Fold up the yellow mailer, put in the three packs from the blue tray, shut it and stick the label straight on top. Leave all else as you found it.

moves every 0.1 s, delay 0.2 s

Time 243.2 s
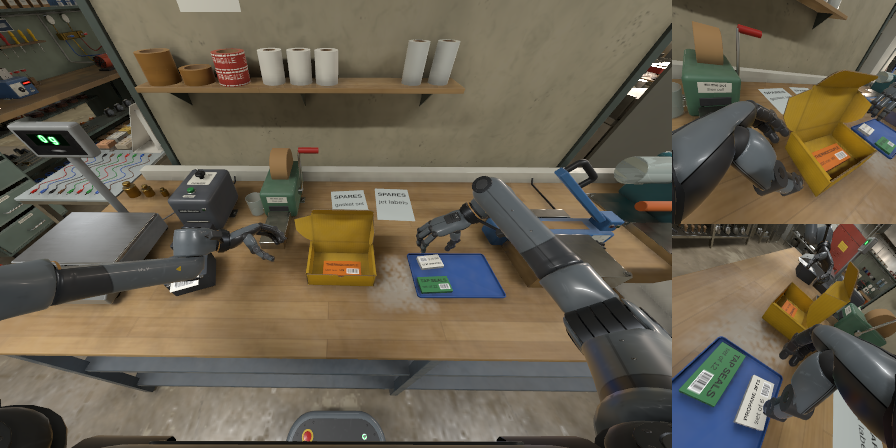C545 R579643363499600500400499499063t517507624i527586624m506586625r484586621e601589279 L451638356576562481476500403058t516491624i527416625m506416624r484416621e380561273 E500546

hold
hold
hold
hold
hold
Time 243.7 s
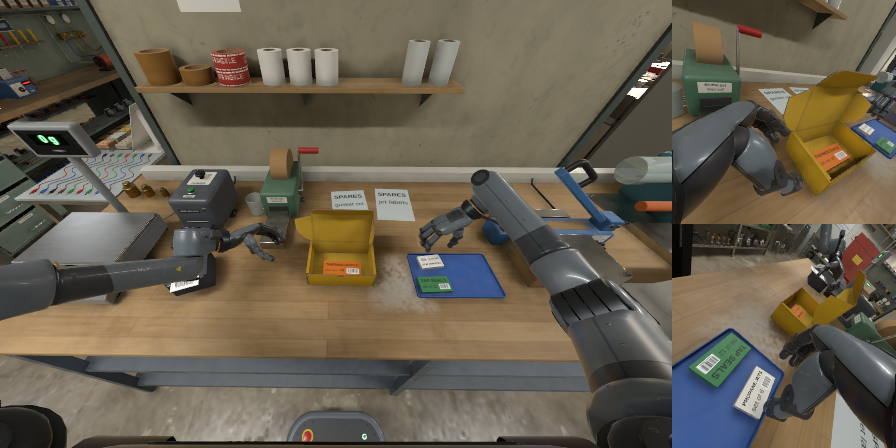C545 R581643365500600500401500489063t517507624i527586624m506586625r484586621e598587284 L451638356577562481476500403058t516491624i527416625m506416624r484416621e380561274 E500546

R499499499
hold
hold
hold
hold
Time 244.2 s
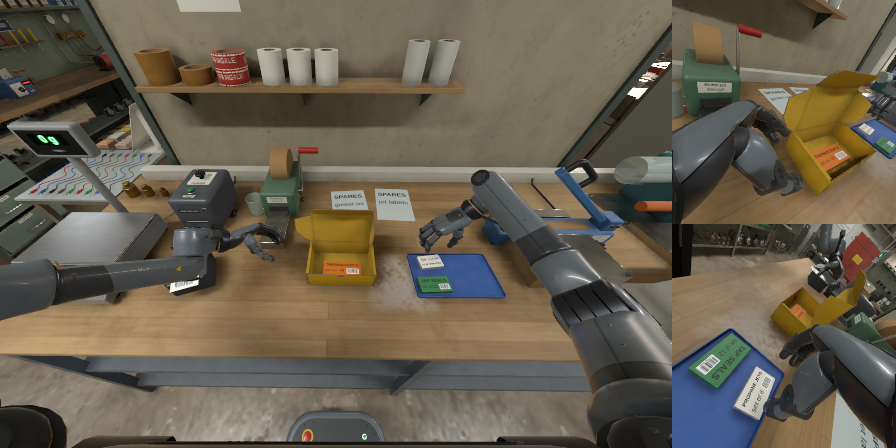C545 R581643364500600500401500489063t517507624i527586624m506586625r484586621e599587283 L451638356577562481476500403058t516491624i527416625m506416624r484416621e380561273 E500546

R501520498500499500500t500495500i501506500m500506500r499506500
R501538496500498500500t500489500i501511500m500511500r499511500
R500540496t500485500i501515501m500515500r499514500
R500530499
R500522499r499506500
